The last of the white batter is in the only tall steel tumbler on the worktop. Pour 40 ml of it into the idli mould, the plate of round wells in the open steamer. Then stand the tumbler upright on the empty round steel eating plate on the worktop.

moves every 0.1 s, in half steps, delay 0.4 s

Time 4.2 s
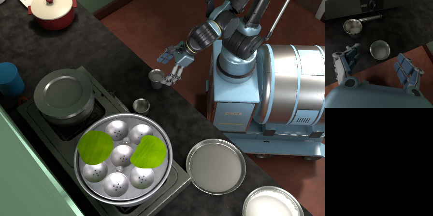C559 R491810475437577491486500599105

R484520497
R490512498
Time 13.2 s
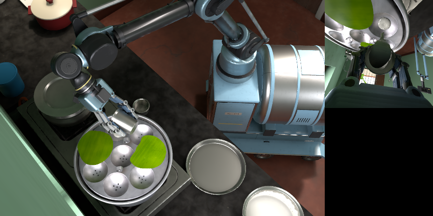C559 R461747381562569463551500586058

hold
hold
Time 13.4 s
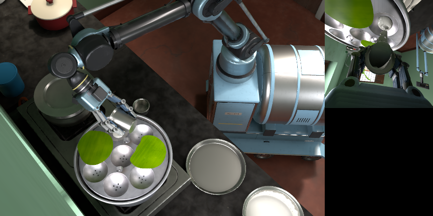C559 R461746381566564461551500586058

hold
hold
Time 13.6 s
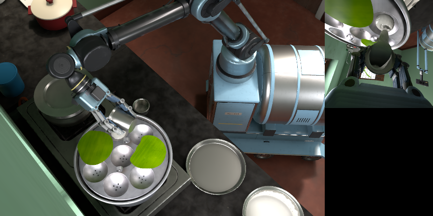C559 R460746381567563460551500586058

hold
hold
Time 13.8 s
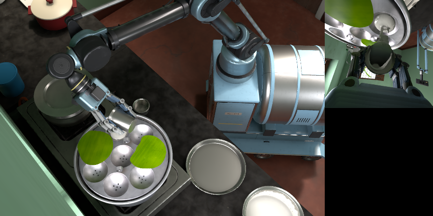C559 R460746381567563460551500586058

hold
hold
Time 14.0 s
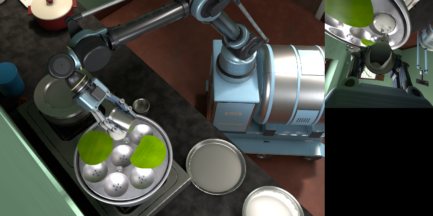C559 R460746381567563460551500586058

hold
hold
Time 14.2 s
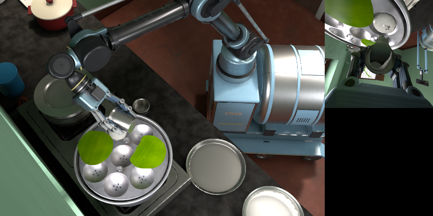C559 R460746381567563460551500586058

hold
hold
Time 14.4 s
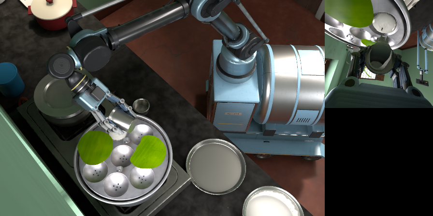C559 R460746381567563460551500586058

hold
hold
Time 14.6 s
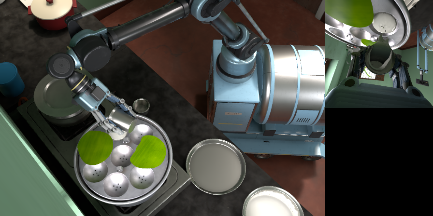C559 R460746381567563460551500586058

hold
hold
